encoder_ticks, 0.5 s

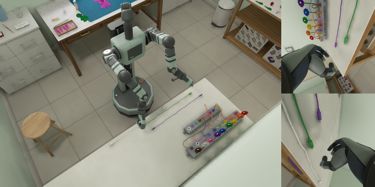R joints 109 7 22 84 51 22 -25, 603 -302 52, 1 -64 -77, 100 0 1, 12, tips 14 22 90, 14 57 92, 6 36 62, -8 34 56. L joints 124 -7 8 105 42 17 -7, 550 298 96, -1 66 -75, -100 0 1, 13, tips 14 -22 90, 15 -57 92, 5 -37 62, -9 -33 56. Torso joints 682. Base. Camera 1102 -589 1570, -43 27 -86, 58 82 -3
3292,2131,2300,3005,2624,2299,1767,12,14,22,90,14,57,92,6,36,62,-8,34,56,3454,1974,2134,3237,2529,2240,1973,13,14,-22,90,15,-57,92,5,-37,62,-9,-33,56,682,0,0,2048

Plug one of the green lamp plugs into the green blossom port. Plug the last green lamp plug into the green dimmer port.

3280,2124,2299,2996,2633,2302,1777,12,14,22,90,15,57,92,6,36,62,-8,34,55,3307,1968,2103,3023,2501,2198,1918,13,14,-22,90,15,-57,92,5,-37,62,-9,-33,56,682,0,0,2048
